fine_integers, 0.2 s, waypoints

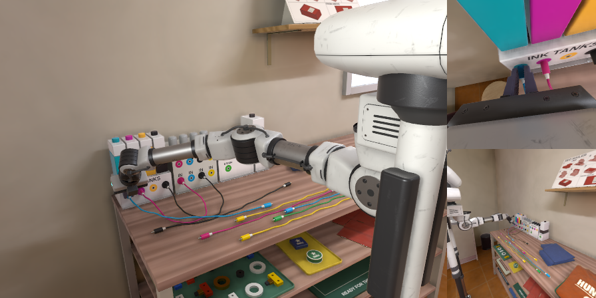R 981 329 59, 67 -1 -74, -1 -100 1, 13. Base. Camera -80 507 532, 84 -45 -31, -49 -87 -6
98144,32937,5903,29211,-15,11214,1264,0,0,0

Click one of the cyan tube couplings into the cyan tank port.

97877,32950,5812,29285,-16,11044,2664,-39,-10,1
